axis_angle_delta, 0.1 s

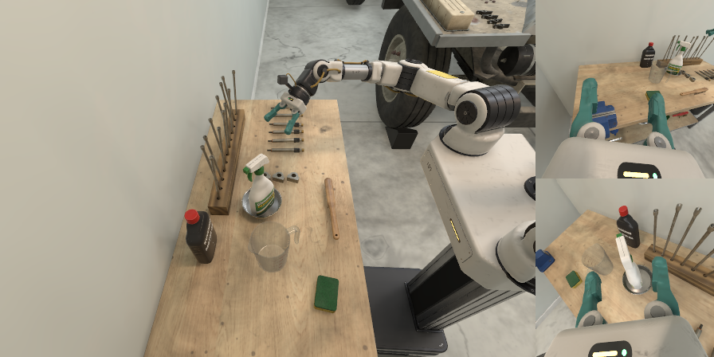R 584 -227 1255, 59 63 -50, 73 -69 0, 72. L 178 466 1250, 94 -30 -14, -32 -93 -18, 72. Camera 550 422 1801, 7 -62 -78, -100 -6 -5

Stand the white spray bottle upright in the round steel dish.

done
